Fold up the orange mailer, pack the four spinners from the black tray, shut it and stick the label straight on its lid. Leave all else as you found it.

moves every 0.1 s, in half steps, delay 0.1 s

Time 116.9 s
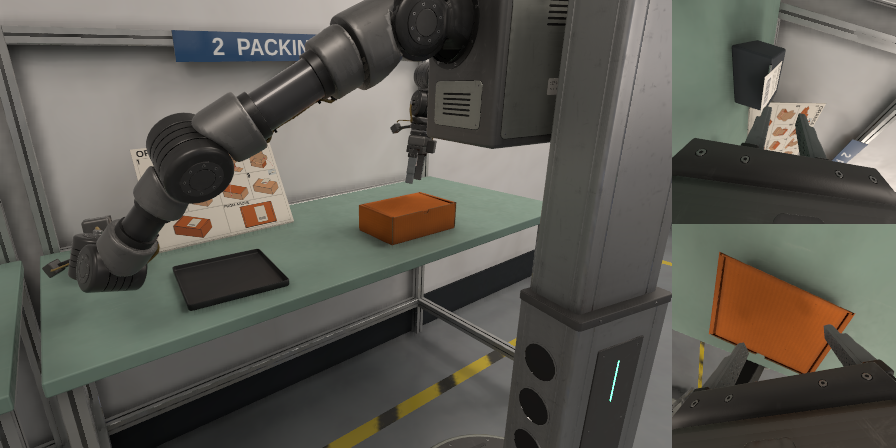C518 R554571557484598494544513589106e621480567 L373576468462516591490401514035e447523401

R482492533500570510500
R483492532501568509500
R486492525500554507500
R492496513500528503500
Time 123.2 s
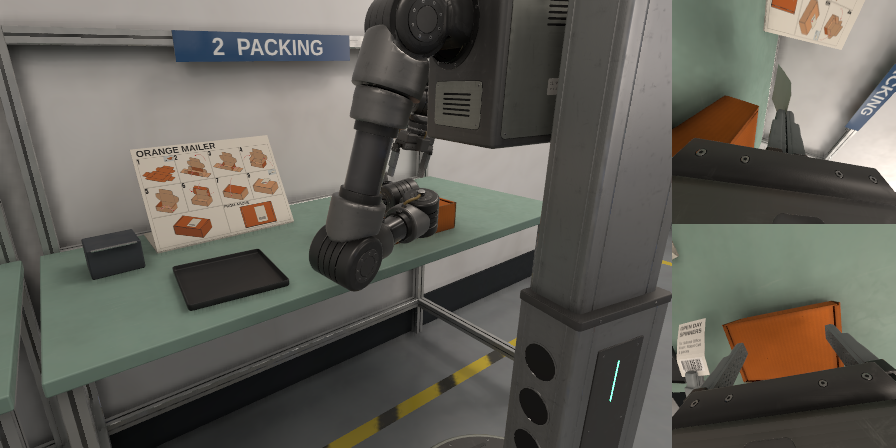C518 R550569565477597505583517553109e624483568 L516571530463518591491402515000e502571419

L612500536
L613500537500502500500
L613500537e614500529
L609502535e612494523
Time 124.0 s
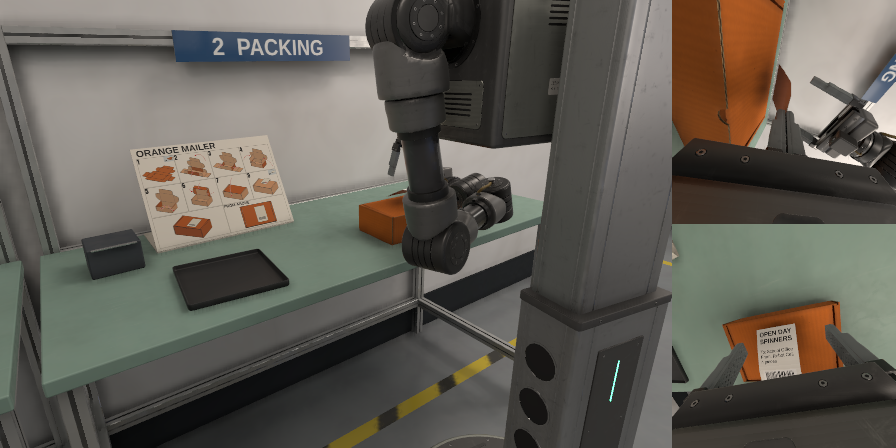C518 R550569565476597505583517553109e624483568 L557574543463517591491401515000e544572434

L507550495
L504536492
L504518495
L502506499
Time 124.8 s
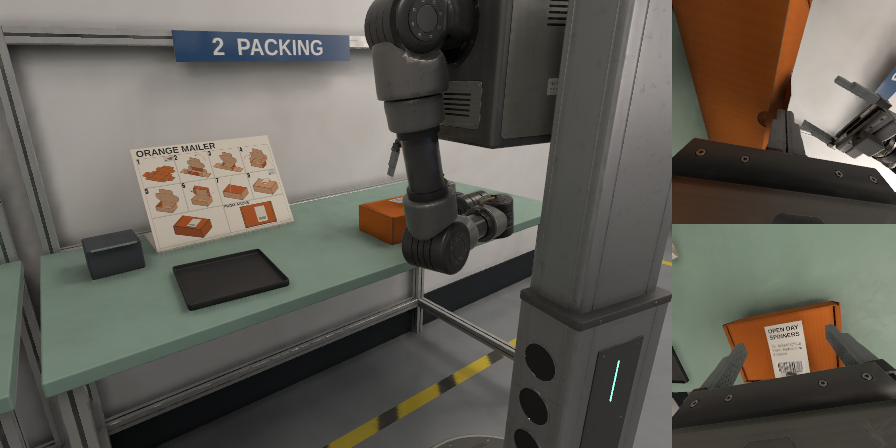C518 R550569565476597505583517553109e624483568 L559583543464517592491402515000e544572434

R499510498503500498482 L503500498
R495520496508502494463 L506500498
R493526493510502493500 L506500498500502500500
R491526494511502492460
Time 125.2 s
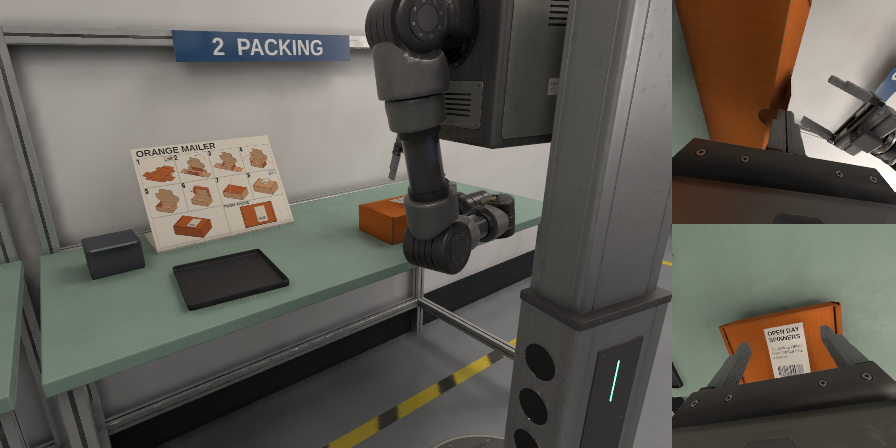C518 R549572564479597509584514553089e621484567 L560583543464517592491402515000e544572434

R494526495511502492471 L499500498
R494526495510502493466
R495528496510502493500
R494528495510502493490
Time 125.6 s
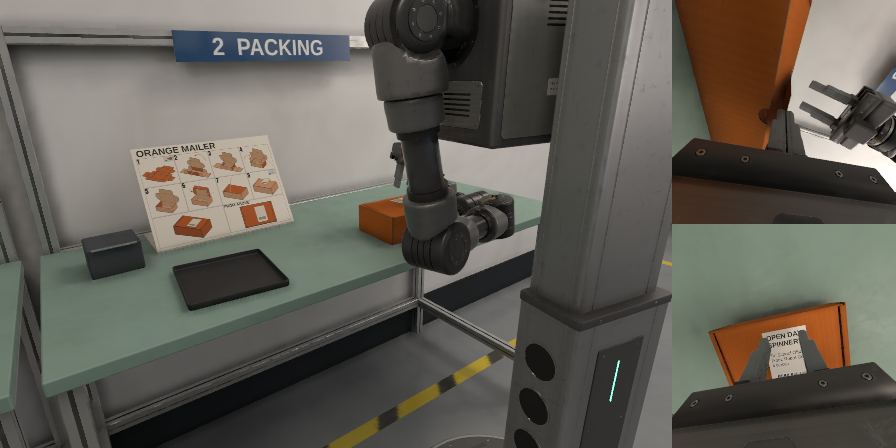C518 R548577563484598515585505553034e614486565 L560583543465517592491402515000e544573434

R497530495508500494500
R498530497505500497500
R499532498
R500532500 L500498500500500500514
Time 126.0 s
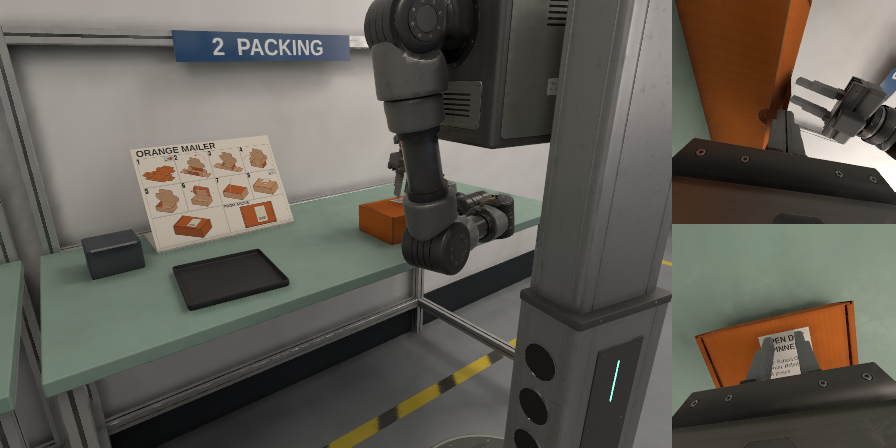C518 R547583562488597520585500552030e609490562 L560583542465517592491402515000e544573434

R500520500 L500496500500500500512
L500494500
R501510502 L502494499
L502496496
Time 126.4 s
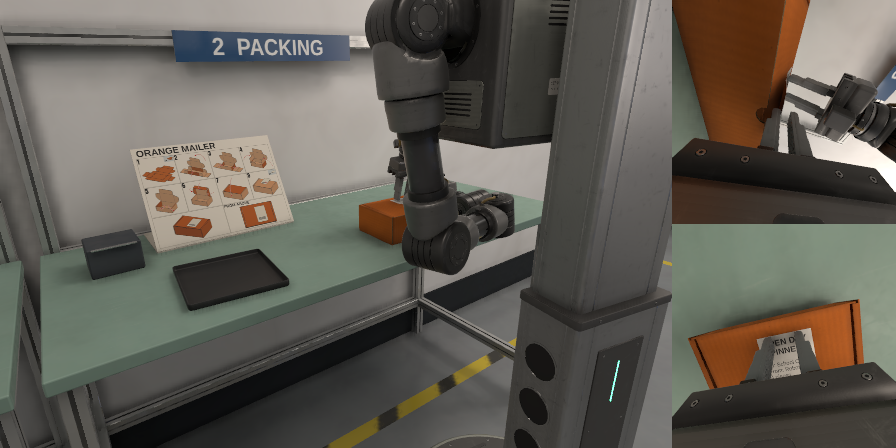C518 R547586562488597520585500552030e609492562 L560582542465517592491402515012e544572434

L507496483
L511492467
R501512502 L505488455e504500453
R501514502 L491484450500504500508e491502440
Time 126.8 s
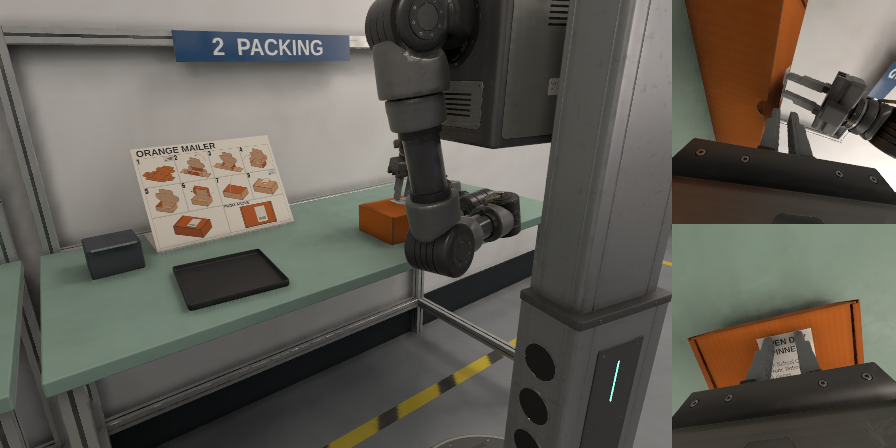C518 R547586562488597520585500552030e609492562 L561581538465517592491402515012e545573431

L464478450500510500500e452506433
R501512502 L438474448500514500515e412508435
R501500502 L423472447502516499500e385502439
R504488495496500498500 L422472445502518499506e377494441
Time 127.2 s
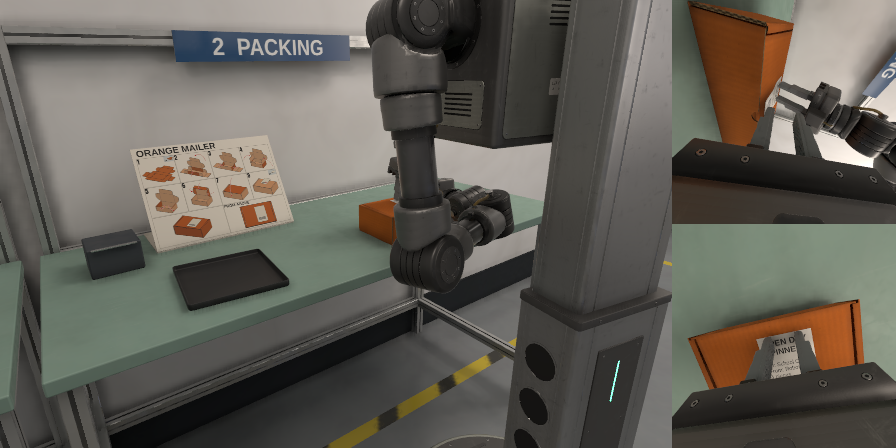C518 R547586562487597521585500552030e609493562 L553576527471518594492402516027e536573418

R520486469488500494500 L423468444500518500500e372484441
R535494446482500488500 L424468441501518502507e369472444
R529512455485500489500 L425468440503516500500e366460446
R512524479 L428472443501516502500
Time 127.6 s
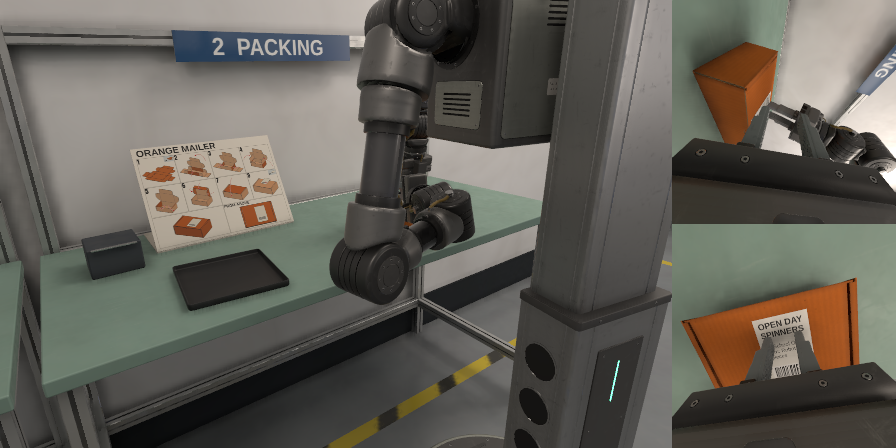C518 R551585555493599512585500552030e609491562 L538570515484518597494402517040e511571406

R500520497 L452482468500510500500
L480494490
R502500499
R503490498498500501500
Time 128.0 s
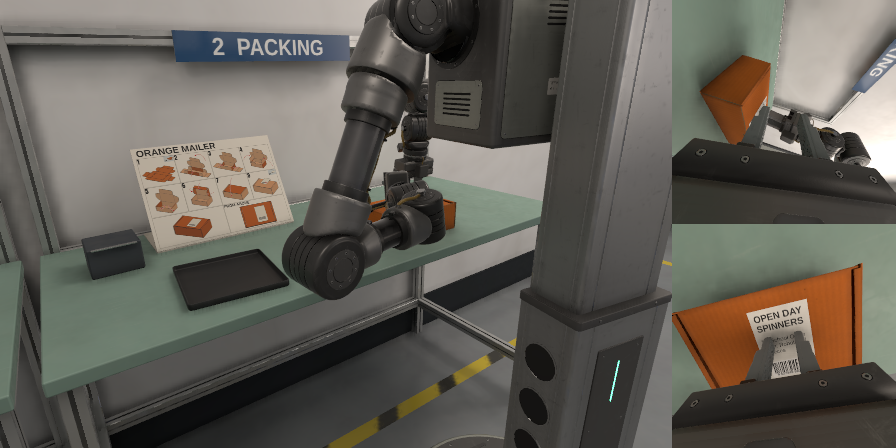C518 R552586554494599511585499552029e609493562 L530567509490517598495402517040e493563400

R513486481493500497500
R524486461488500494500e502488503
R530496449487500492500e498488501
R530506452487500492500e492486499
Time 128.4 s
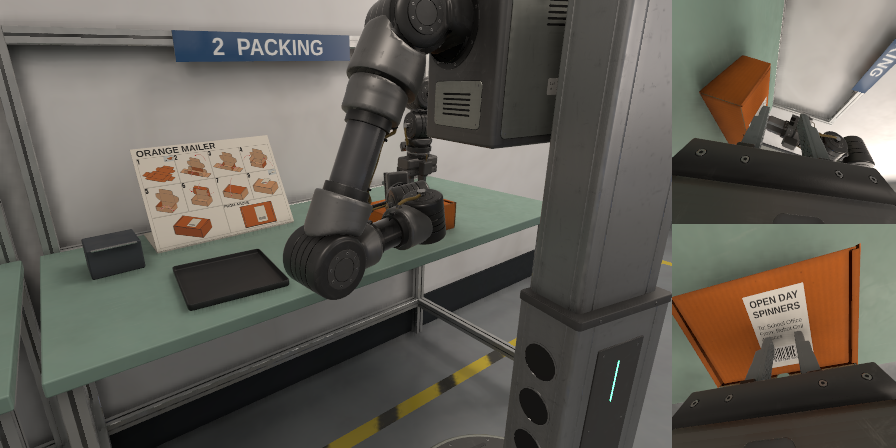C518 R555584549497600505585500552030e610492563 L530567509489517598495402517040e493564400

R520518469491500494500
R506522488
R500516497
R500508500
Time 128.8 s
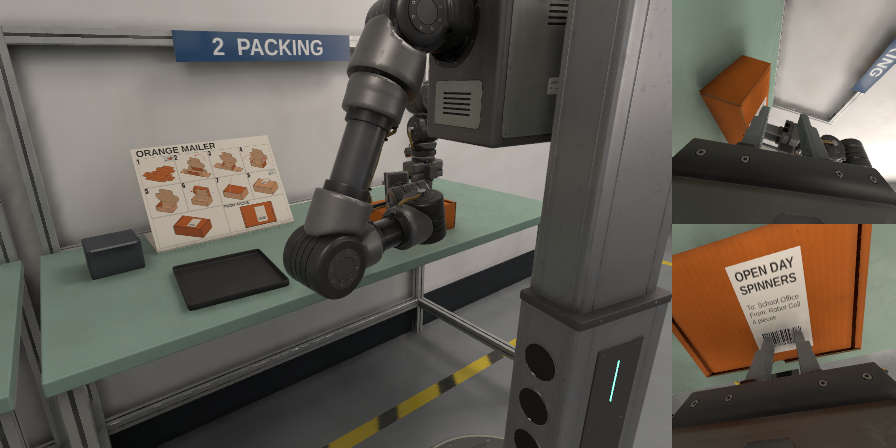C518 R559587544500600500585500552030e609491562 L530567509489517598495402517040e493564400

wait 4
L498500501
L497502502
hold
hold
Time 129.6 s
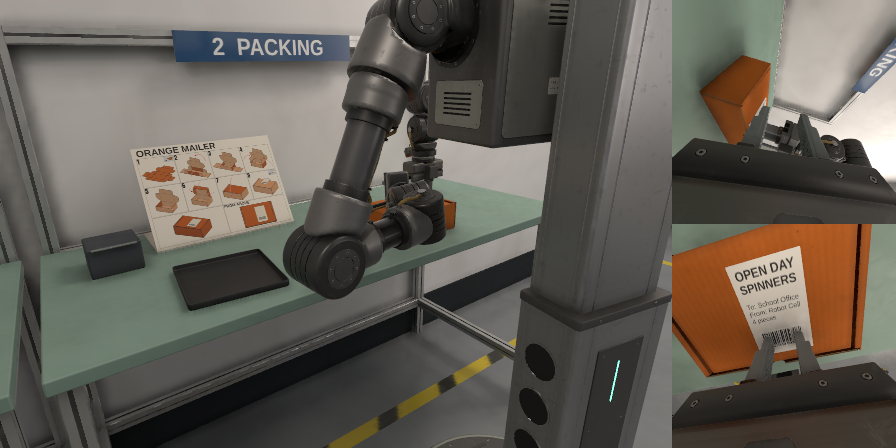C518 R559587544500600501585500552030e609491562 L529567509489517598495402517040e493563400

hold
R500478500
R504450502497500500505
R515430511
R533432516500500500513e533438518 L502498499
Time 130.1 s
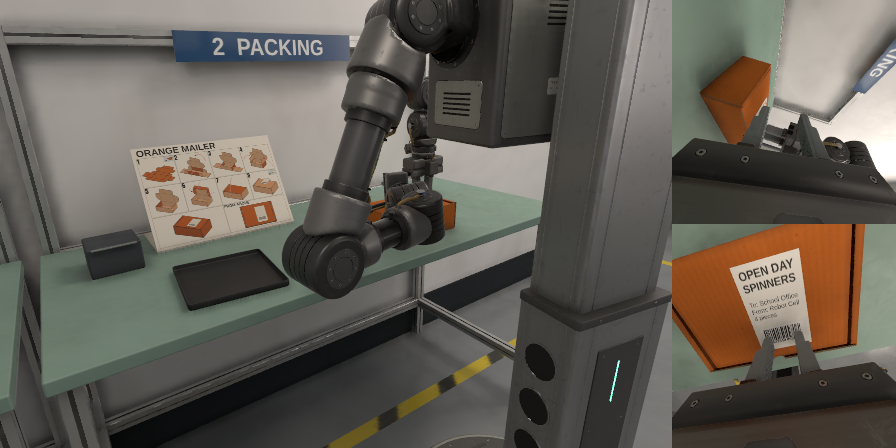C518 R559582544500600500585500552030e610488563 L529567509489517598495402517040e493563400

R554436528e554434520
R573442537500500500509
R580444544e586436520
R583444544499500498508e586432514
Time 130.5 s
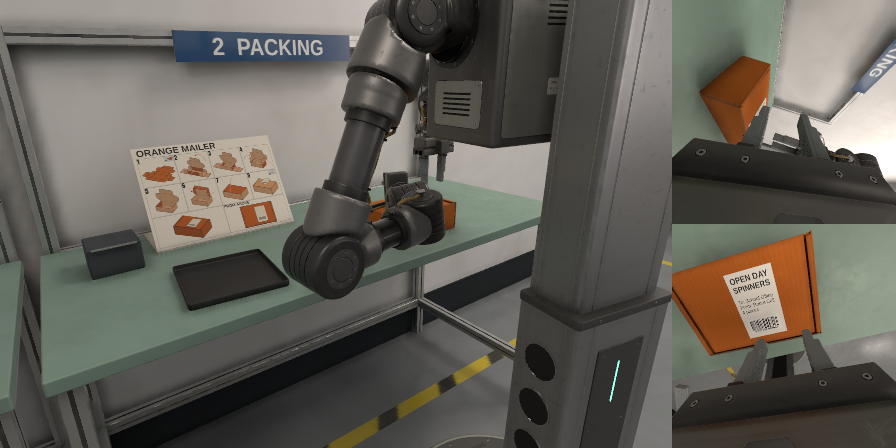C518 R568569549500600500585500552052e621476567 L529567509489517598495402517040e493563400

R582444542e583438507
R577448539e587450504
R549468524
R520486510
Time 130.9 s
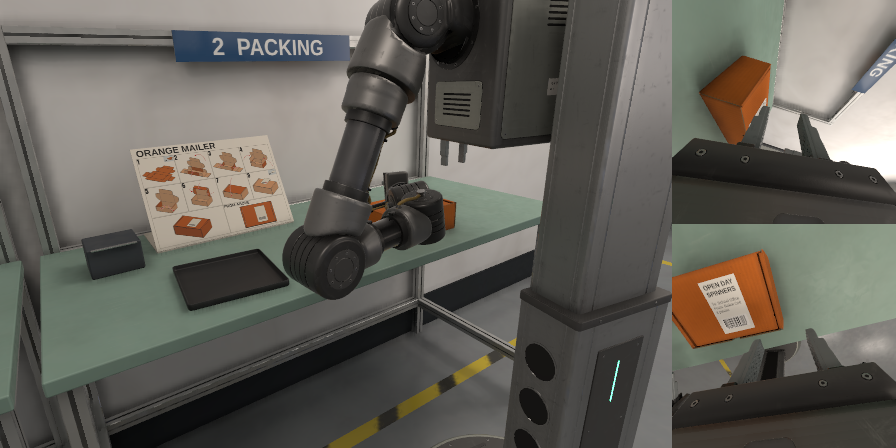C518 R585558557500600500585500552060e639464569 L529567509489517598495402517040e493564400

hold
hold
hold
hold
